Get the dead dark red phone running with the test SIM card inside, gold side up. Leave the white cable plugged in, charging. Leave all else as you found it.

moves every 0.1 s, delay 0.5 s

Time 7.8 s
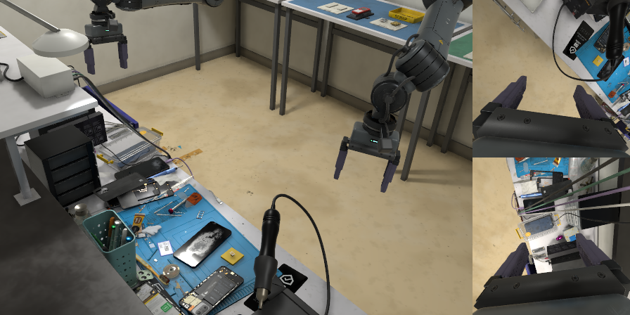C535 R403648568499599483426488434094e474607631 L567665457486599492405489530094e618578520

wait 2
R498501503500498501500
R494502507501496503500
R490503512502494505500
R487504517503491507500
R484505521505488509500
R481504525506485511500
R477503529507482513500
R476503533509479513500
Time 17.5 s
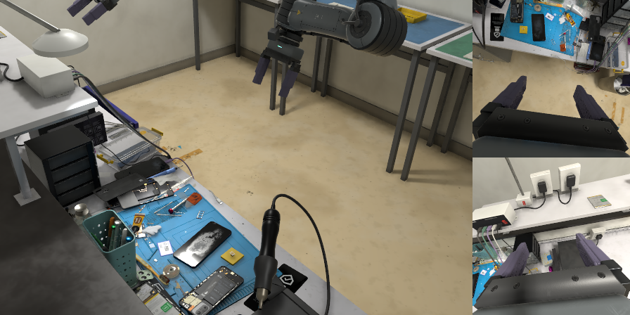C535 R377620597433547443435500576094e434538694 L521651540465589470435500576094e569585478

B512528499
B507516500
hold
hold
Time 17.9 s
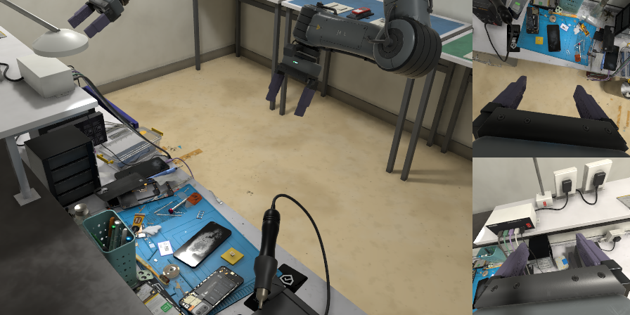C535 R386620572433547443435500576094e442538669 L529651514465589470435500576094e577585452

hold
hold
hold
hold
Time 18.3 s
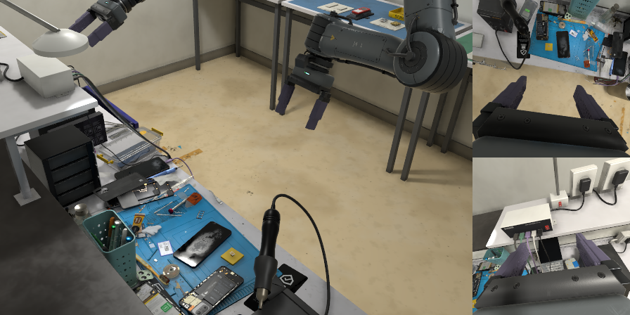C535 R390620558433547443435500576094e447538655 L533651500465589471435500576094e581585438

R496505495500500500460
R493510491501500499460
R492512489501500499460
R492511489
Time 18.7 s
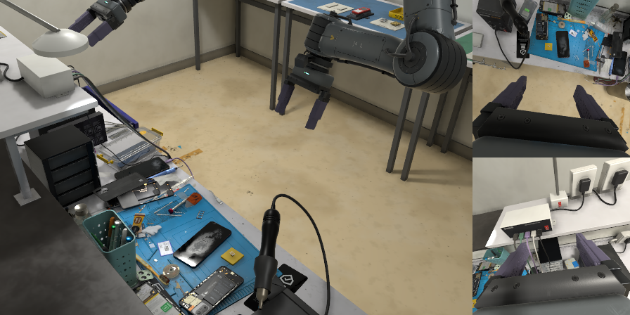C535 R390620559433547443435500576094e446538656 L533651501465589471435500576094e581585439

R492511488500500499460
R492511488501500499460
R492512489501500499460
R492512489500500499460
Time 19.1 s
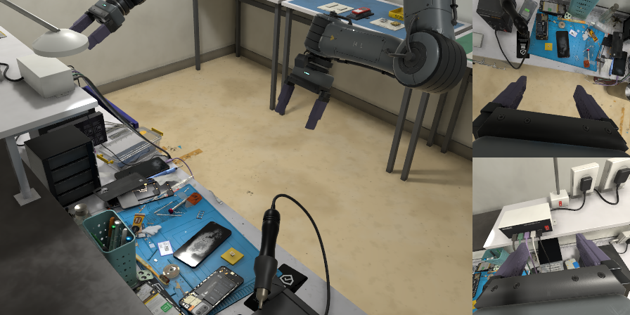C535 R388622557433548443435500576094e449544656 L533651501465589471435500576094e581585439

R491510489500500499470
R491508489
R491505490
R491504491
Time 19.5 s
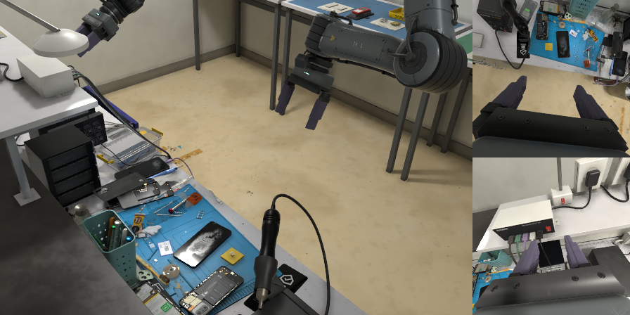C535 R384627551433549444435500576044e452556654 L533651501465589471435500576094e581585439

R491502492
R491501493
R492501494501500500500
R493501494
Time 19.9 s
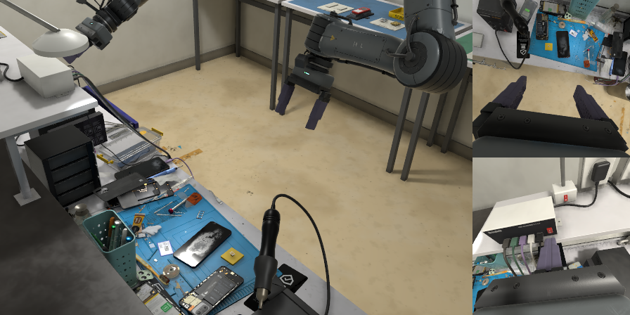C535 R380632546434550444435500576000e453564650 L533651501465589471435500576094e581585439

hold
R496501497
R504500503
R514498510
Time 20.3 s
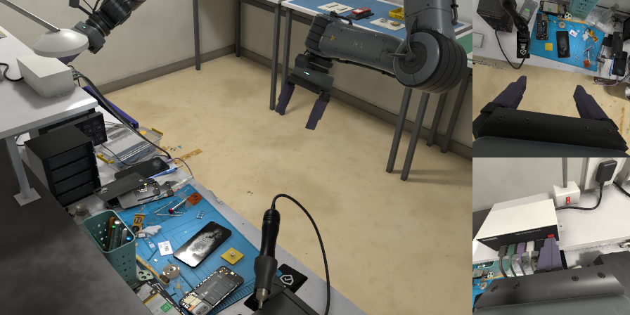C535 R377633543434550444435500576000e453568646 L533651501465589471435500576094e581585439

R529493515502498497500
R539489514504496495540
R545489503506496494540
R551492491507497493540
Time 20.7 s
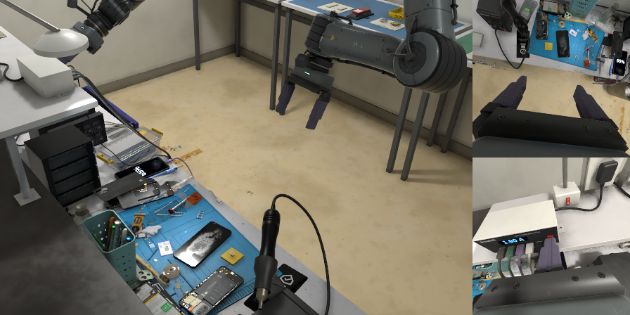C535 R376633542434550444435500576000e452569645 L533651501465589471435500576094e581585439

R554497479506497493540
R553502471506497494540
R552504466506497494540
R551504465505497495540
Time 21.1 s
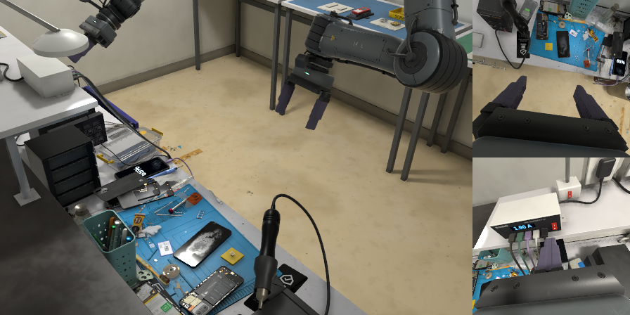C535 R387630547438554444433500574000e452558652 L533651501465589471435500576094e581585438

R550504465505498495540
R551505464505498494500
R549506462505499494500
R547506461505499495500e504536455
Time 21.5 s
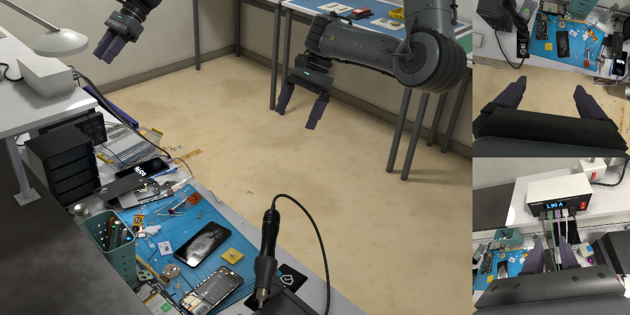C535 R410629540446565447430499571039e453559652 L533651501465589471435500576094e581585439

R546507460505500495500e487525446
R545509459504501496500e474514437
R543510458504501496500e477510432
R543511457504502496500
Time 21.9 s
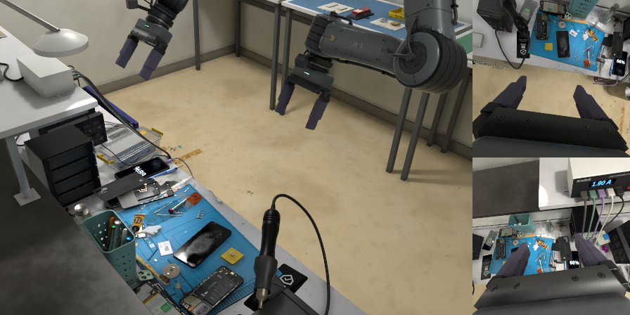C535 R432631524453574451427500569093e459579641 L533651501465589471435500576094e581585439

R541511456504503496500
R539512456504503496500
R538512457504503496500
R536511459503503496500
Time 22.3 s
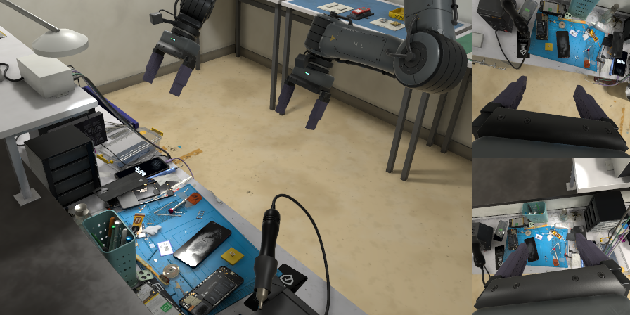C535 R452634507459580456427500569093e454590617 L533651501465589471435500576094e581585439

R530508465502503497500
R524507472502502497500
R516505481
R510503490501501499500
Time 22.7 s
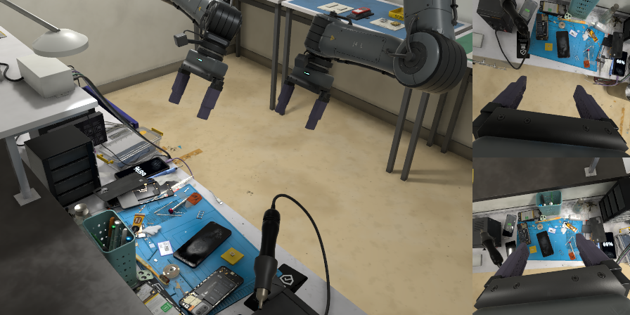C535 R470639487461585463430500572093e454595588 L533651501465589470435500576094e581585439

R503501496
hold
R500500500
hold
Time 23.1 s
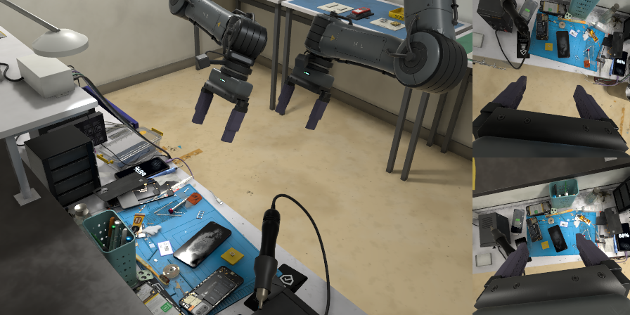C535 R484643471464588468433500575093e467599570 L533651501465589471435500576094e581585439

hold
hold
hold
hold
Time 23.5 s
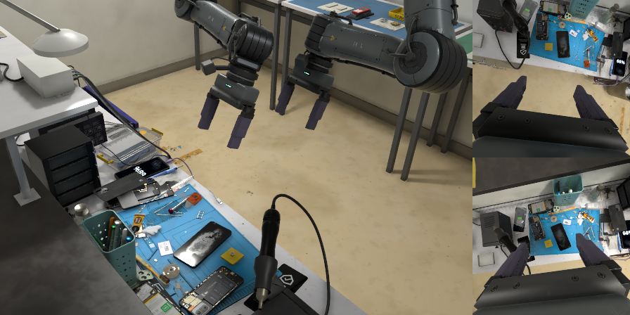C535 R486643469464588470434499575093e469599567 L533651501465589471435500576094e581585439

hold
R499501501
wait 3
L500501500
R500504500e501504499 L500504500e500504500
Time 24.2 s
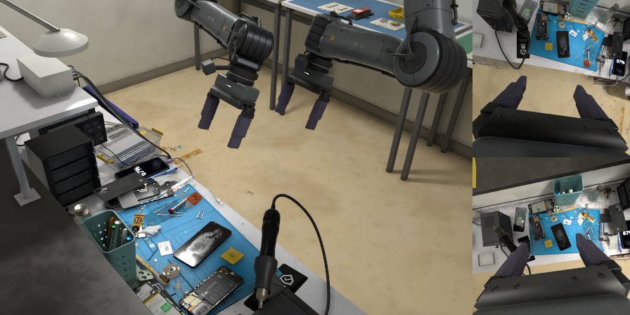C535 R487643469464588470434499575093e469599567 L533651501465589471435500576094e581585439

R500509500e501509499 L500508500e501509500
R501513500e500514500 L500513500e501514500
R500516500e500517500 L500517500e501517500
R499520500e500520500 L500520500e499519500
R500523500e501521501 L500523500e496520500
R500525500e502521501 L500526500e493520500
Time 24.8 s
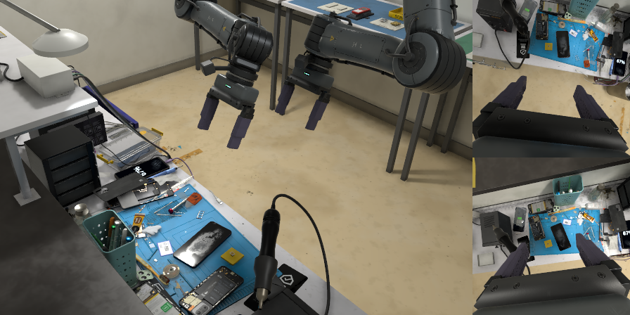C535 R486644469464588469434499575093e469600567 L533651501465589471435500576094e581586439

R500523500e501521501 L500523500e496520500
R501520500e500521500 L500519500e501520500
R500519500e500520500 L500519500e502521500
R500520500e500520500 L500520500e500520500
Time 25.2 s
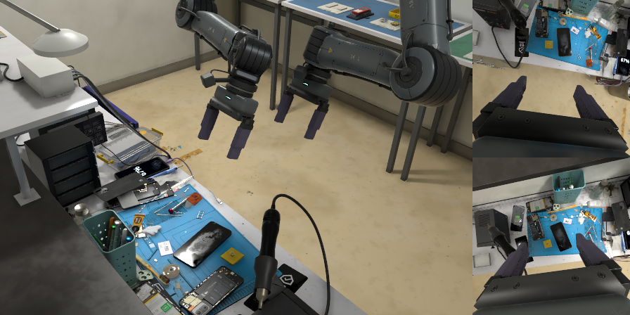C535 R486652469465588470434499575093e470607567 L533659501465589471435500576094e580593439

R500521500e501520500 L500521500e499520500
R500520500e500520500 L500520500e500520500
R500518500e500520500 L500519500e502520500
R500519500e500520500 L500520500e500520500
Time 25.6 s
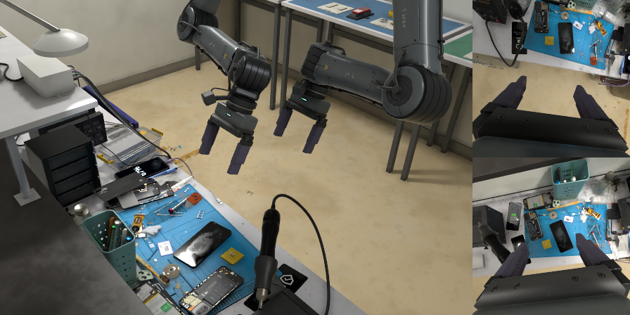C535 R486662469465588470434499575093e470616567 L533669501465589471435500576094e579602438

R500520500e500520501 L500520500e500520500
R500519500e500520501 L500519500e501520500
R500520500e500520500 L500520500e500520500
R500520500e500520500 L500519500e500520500
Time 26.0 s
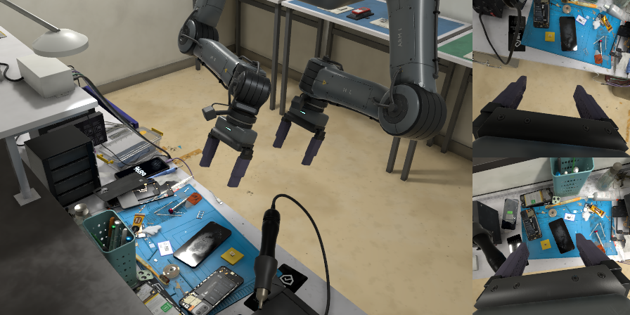C535 R486671469465588470434499575093e470625567 L533678501465589471435500576094e579611438

R500520500e501520500 L500520500e500520500
R500519500e500520500 L500519500e501520500
R500520500e500520500 L500520500e500520500
R499520500e500520500 L500520500e500520500
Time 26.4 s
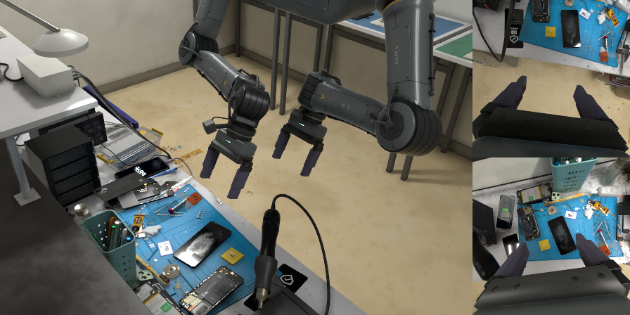C535 R486680469465588470434500575093e470634567 L533687501465589471435500576094e579620439

R500520500e500520500 L500520500e500520500
R501519500e500520500 L500519500e501520500
R500519500e500520500 L500519500e501520500
R500520500e500520501 L500520500e499520500
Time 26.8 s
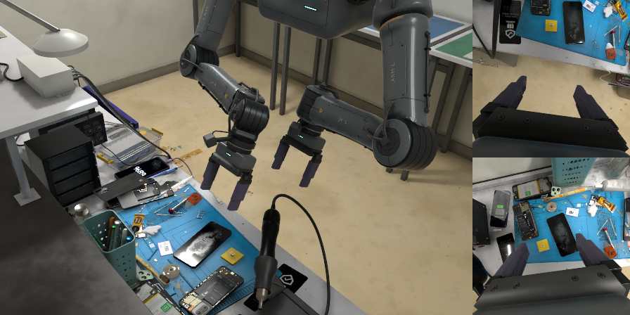C535 R487689469465588470434499575093e470643567 L533696501465589471435500576094e579629438

R500520500e500520501 L500520500e499520500
R500520500e500520500 L500520500e500520500
R500519500e500520500 L500518500e502520500
R500516500e499520499 L500516500e505520500
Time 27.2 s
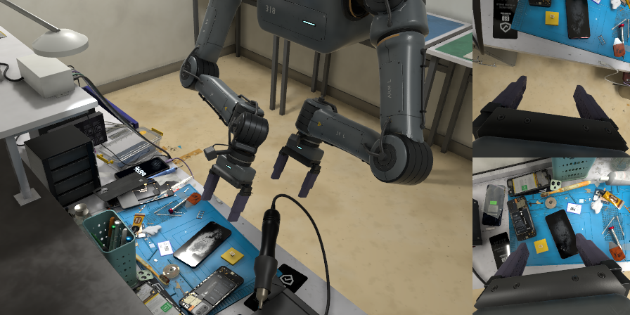C535 R486698469465588470434499575093e470652567 L533705501465589471435500576094e579637439

R500511500e499517499 L500512500e507518500
R500507500e499510499 L500507500e504511500
Le500503500
L500501500
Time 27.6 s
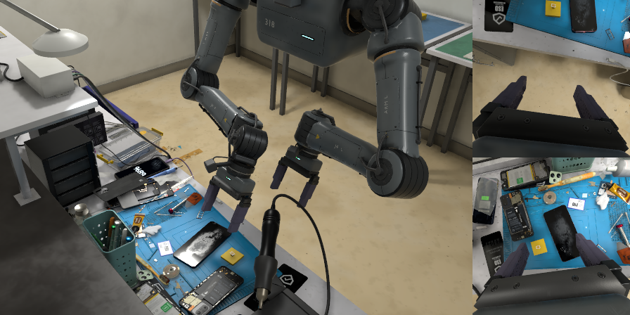C535 R486706469464588470434499575093e470661567 L533713501465589471435500576094e579646438

hold
hold
hold
R505507493500500500460
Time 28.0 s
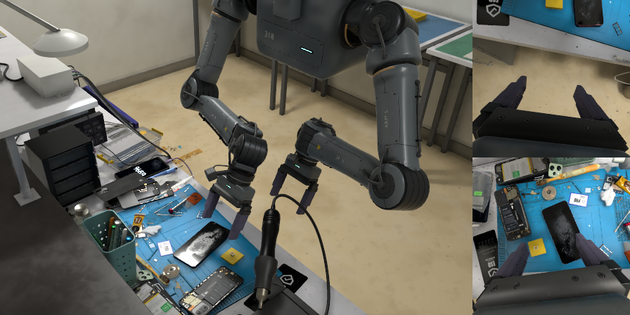C535 R486712469465588470434499575093e469668567 L533719501465589471435500576094e581654439

R511514485499500500460
R515518480499501500460
R514518480
R510516486500501499460
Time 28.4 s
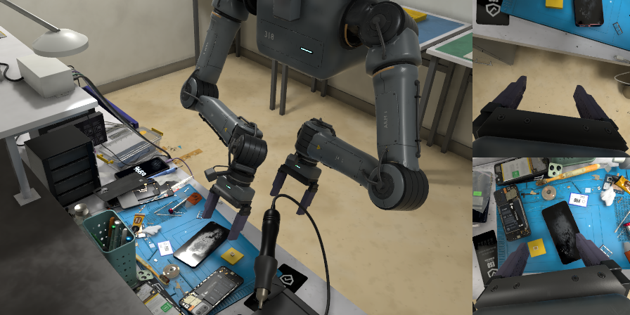C535 R486712469464588470434499575093e469667567 L533719501465589471435500576094e581653438

R505514492500500499461
R502513497500500500500
R501512499
R501510500
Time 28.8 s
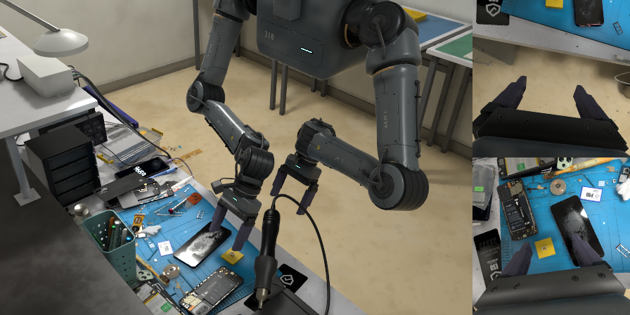C535 R491718462464588469435500576072e474668562 L533719501465589471435500576094e581653438

R500507500
R500505500
R499504500
hold
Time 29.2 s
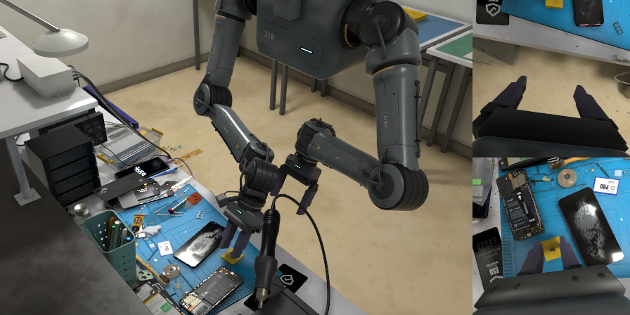C535 R493724459464588470435500576027e480668558 L533719501465589471435500576094e581653438

hold
hold
hold
hold
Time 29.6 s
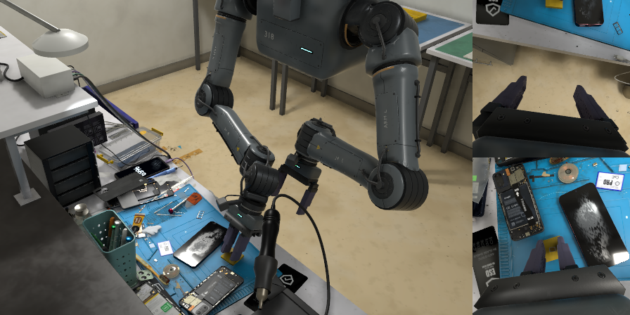C535 R493726459464588470435500576026e481668558 L533719501465589471435500576094e581653438

hold
hold
R500501500
R500499500500499500500
R500497500
R499496500
R499497500
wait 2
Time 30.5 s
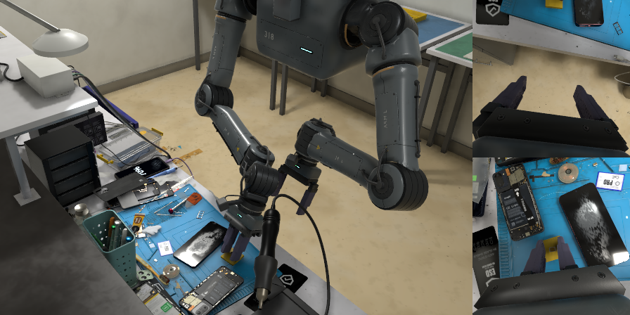C535 R493726459464588470435500576026e481668558 L533719501465589471435500576094e581653438

R500500500500500500497
hold
hold
hold
